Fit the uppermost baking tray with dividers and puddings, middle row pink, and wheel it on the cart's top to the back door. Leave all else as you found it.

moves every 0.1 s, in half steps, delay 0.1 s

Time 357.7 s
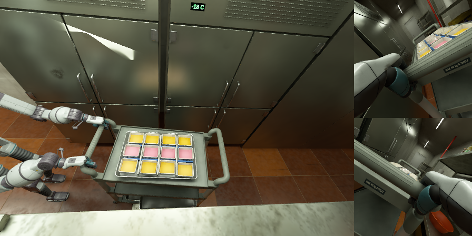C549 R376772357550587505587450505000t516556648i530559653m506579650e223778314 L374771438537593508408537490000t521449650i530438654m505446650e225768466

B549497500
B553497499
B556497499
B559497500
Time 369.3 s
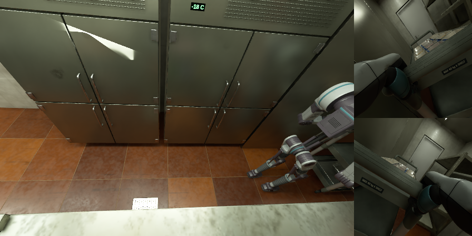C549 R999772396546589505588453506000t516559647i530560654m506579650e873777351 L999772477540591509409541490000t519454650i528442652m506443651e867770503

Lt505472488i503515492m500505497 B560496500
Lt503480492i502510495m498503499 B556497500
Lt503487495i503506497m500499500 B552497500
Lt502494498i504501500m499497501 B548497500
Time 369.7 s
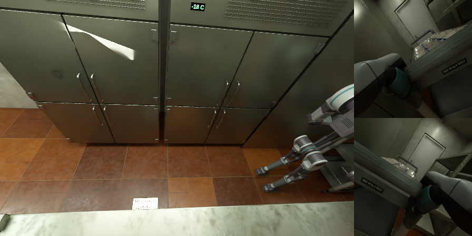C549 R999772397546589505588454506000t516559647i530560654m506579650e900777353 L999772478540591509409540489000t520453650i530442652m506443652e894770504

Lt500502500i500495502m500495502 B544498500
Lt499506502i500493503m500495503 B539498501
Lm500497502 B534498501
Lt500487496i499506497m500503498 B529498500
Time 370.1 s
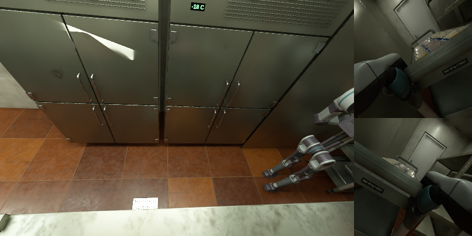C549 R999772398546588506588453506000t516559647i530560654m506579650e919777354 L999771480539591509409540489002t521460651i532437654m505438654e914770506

Lt503468487i497520490m501510494 B523499500
Lt506457480i497526486m502513492 B517499500
Lt505466484i499520489m501509495 B512499500
Lt505474489i503516492m501504498 B507500500
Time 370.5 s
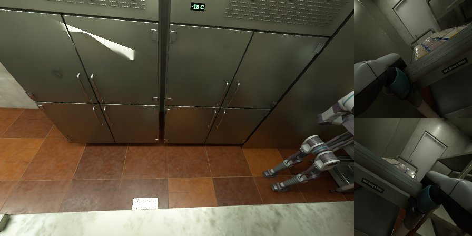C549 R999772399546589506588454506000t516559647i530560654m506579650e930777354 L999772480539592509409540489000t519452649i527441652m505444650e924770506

Lt503481492i502511495m501501500 B503500500
Lt502488496i503506498m501499501 B505500500
Lt502495498i504502500m500497502 B510499500
Lt500502500i500495502m500496502 B517499500
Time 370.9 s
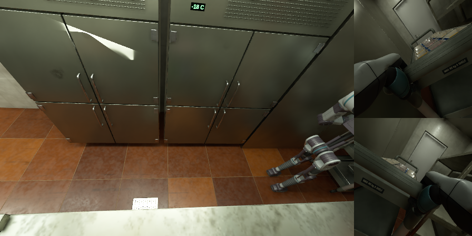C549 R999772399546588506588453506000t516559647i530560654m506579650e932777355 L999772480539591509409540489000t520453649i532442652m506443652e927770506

Lt499506501i500492503m500495502 B523499500
Lt500496499i500497501m500498500 B529498500
Lt502476492i498512494m501506497 B535498500
Lt505459483i497525487m501512494 B539498500
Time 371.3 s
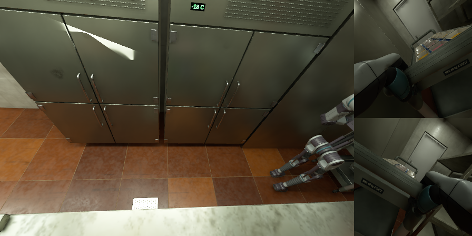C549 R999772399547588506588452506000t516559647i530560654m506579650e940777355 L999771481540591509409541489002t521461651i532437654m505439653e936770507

Lt505460482i497523488m501511494 B544497499
Lt504471487i499516492m501505497 B548497499
Lt504478491i501512494m501501499 B552497500
Lt503485494i502508496m501499500 B556497500
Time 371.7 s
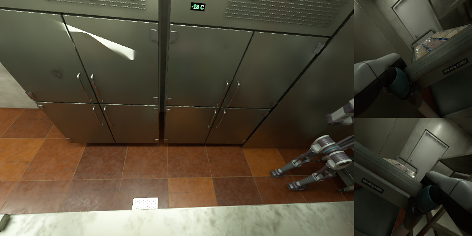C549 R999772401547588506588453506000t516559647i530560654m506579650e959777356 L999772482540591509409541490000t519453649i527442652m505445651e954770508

Lt502492497i501503499m500498501 B560496499
Lt500499500i497494503m500496502 B563496499
Lt499507502i499492503m500495503 B566496499
Li500493502 B568496499
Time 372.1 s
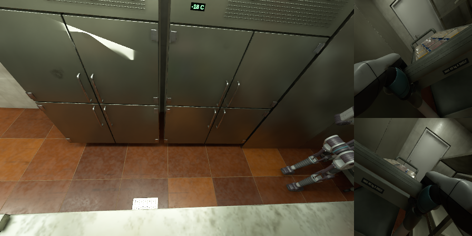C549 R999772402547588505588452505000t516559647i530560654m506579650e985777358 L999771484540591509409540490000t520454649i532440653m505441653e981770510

Lt501496499i499501499m500499500 B570496500
Lt504475492i498515494m501507496 B572495500
Lt506460483i497525487m501512493 B573495499
Lt506463483i498522488m501511494 B573495499
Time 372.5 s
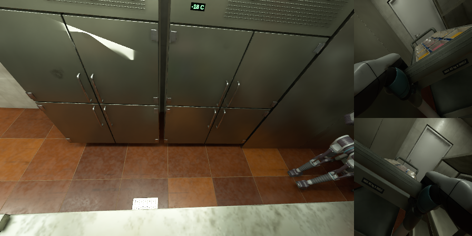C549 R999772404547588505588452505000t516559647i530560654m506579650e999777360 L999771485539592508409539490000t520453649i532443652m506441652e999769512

B573496499
Li499522488 B573496499
B573496499
Li500523487 B571495499
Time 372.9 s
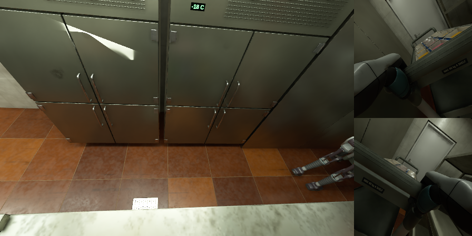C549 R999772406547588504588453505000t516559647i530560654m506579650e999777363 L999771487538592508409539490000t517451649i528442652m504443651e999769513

Lt509467485 B569495500
Li499523487 B567496500
B565496499
Lt509466485i498524487 B562496499
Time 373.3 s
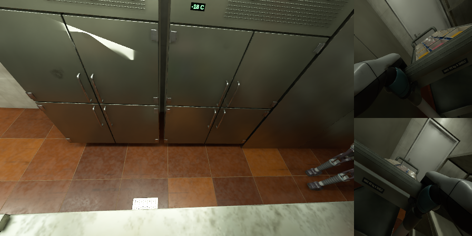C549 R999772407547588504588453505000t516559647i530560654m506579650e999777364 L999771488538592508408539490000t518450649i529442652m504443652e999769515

B558497500
B554497500
Lt508466484i498526486m503509495 B551497500
B546497500
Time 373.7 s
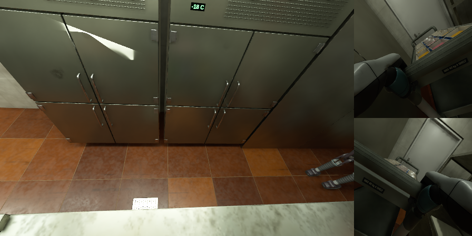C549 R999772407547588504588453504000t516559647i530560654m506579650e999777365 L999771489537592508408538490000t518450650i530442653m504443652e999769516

B541498500
B536498500
B531498500
B526498500
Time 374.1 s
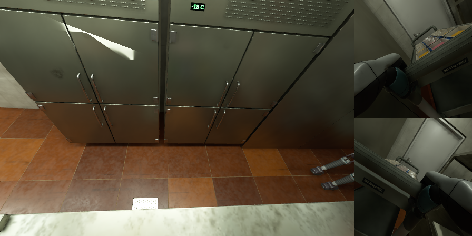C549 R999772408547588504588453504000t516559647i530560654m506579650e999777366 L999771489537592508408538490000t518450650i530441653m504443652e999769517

B521499500
B515500500
B508500500
hold
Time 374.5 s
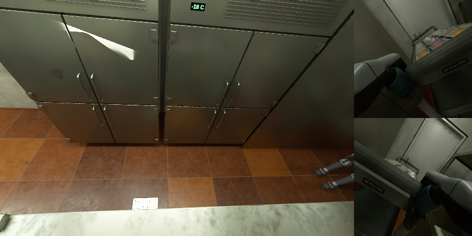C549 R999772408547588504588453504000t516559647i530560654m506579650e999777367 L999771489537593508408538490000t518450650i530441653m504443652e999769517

hold
hold
hold
hold
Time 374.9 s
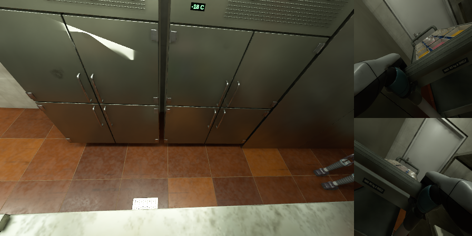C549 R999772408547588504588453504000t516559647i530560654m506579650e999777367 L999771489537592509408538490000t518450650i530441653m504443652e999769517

R500500500500500500500 L500500500500500500500
hold
hold
R496498500
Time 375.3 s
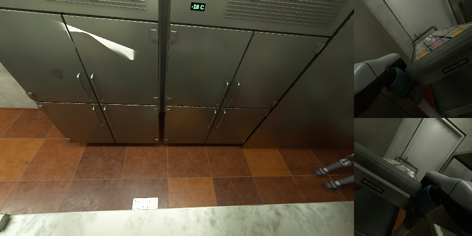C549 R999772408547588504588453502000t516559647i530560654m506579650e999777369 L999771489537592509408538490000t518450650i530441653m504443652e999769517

L496498500
R498498501
hold
Ri498473486 Lt508467484i499525486m502508495
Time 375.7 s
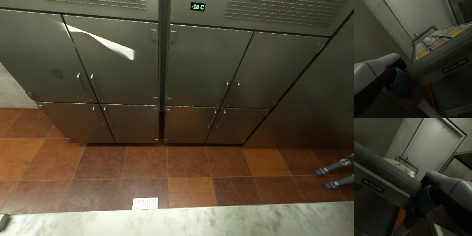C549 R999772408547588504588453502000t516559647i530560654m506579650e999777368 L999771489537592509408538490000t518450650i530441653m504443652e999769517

R500500500500500500500t510528485i499474487 L500500500t507468484
Rt509527485i499474486
Lt507469484m502507495
Rt509525486i501474486 Lt506469484i500523487
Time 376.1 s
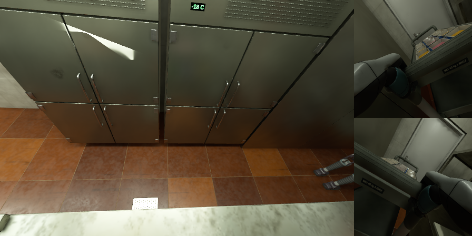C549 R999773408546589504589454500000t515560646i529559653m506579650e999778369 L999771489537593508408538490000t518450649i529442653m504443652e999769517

Rt508524487i502478489 Lt506472486i501522488m501507496
Rt503510494i503491497 Lt501488494i502508496m500502499
Rt498497498i504503502 Lt498505499i503496502m498498502
Ri503503501m500501500 Lt498505499i503494502m498497501
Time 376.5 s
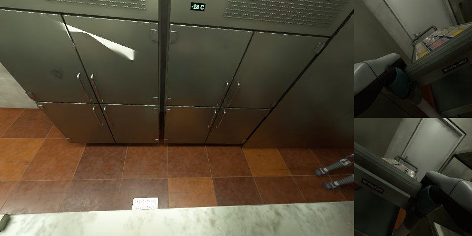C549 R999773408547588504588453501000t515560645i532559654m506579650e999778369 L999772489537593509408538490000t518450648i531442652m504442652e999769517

Rt497497500 Lt497506500m498497501
Ri499502500m500502500 Lt498504500i500497500m498497500
Rt500500501i499502500m500502500 Lt501507502i499492500m499492501
Rt502495502i499506499m500506501 Lt503511503i499487501m499486501
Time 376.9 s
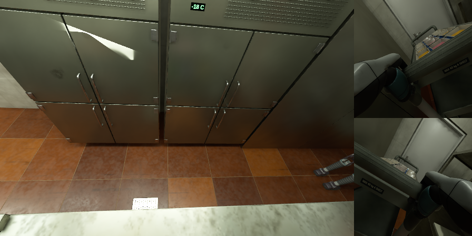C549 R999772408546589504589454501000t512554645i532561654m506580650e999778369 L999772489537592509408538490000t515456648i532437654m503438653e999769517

Rt506483506i499513497m500512503 Lt504513504i500484501m501483501
Rt509474507i499530497m500516503 Lt503514503i499485501m501485501
Rt508473506i499528501m500516503 Lt502513502i499487500m502487501
Rt503482502i500521502m500515501 Lt502512501i499489500m502488500
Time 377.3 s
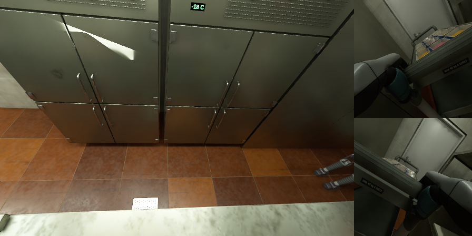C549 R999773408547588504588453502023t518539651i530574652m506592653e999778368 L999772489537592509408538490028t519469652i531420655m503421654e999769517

Rt500489501i500511502m500513501 Lt501511501i500489500m502489500
Rt500494500 Lt501511500i500489500m501489500
Rt500496500m500504500 Li500492500m501492500
Rm499500500 Lt501504500
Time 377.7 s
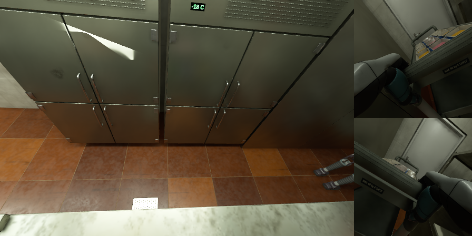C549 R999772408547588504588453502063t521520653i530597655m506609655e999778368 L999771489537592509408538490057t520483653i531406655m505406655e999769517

Ri500501500m500498500 Lt501500501i499499500
R494488501499498498500m500497500e504496477 L496488500t501498501
R486470499499496498500m500497500e507492450 L491472500t500497500
R478454498m500497500e515486437 L486456499t500497500
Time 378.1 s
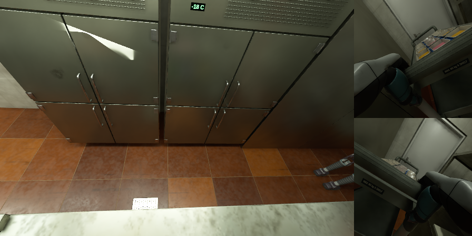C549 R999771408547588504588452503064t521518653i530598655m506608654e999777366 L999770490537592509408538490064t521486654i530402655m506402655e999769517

R472448499m500497500e512488452 L483448498t500497500
R466436500m500497500 L481438499
R462422501m500497500 L477424499
R456416499m500497500 L468416495
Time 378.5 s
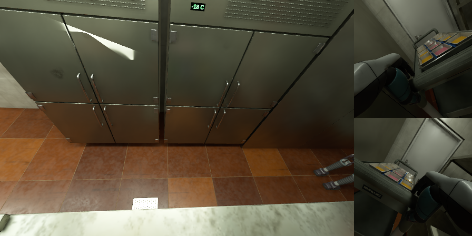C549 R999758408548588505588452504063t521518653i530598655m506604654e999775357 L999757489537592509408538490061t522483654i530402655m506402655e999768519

R450414496m500497500 L460412490
R440420494m500497500 L450418480
R432430492m500497500 L440428469
R423442492e488502486 L429440462e503502494
